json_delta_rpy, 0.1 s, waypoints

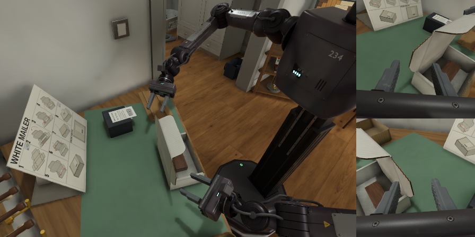R 555 -301 961, 64 64 -43, 70 -71 -3, 50. L 592 58 952, 41 -84 -37, -87 -48 13, 50. Base. Camera 790 290 1529, -36 -61 -70, -89 46 6

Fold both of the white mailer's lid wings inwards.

{"right": {"position": {"x": -0.6, "y": 0.0, "z": -0.4}, "rotation": {"roll": 0.1, "pitch": -0.5, "yaw": 0.3}}, "left": {"position": {"x": 19.8, "y": -1.2, "z": 7.9}, "rotation": {"roll": 5.4, "pitch": -2.7, "yaw": -2.2}}, "base": {"forward": 0.1, "left": -0.3, "turn_left": 0.0}}
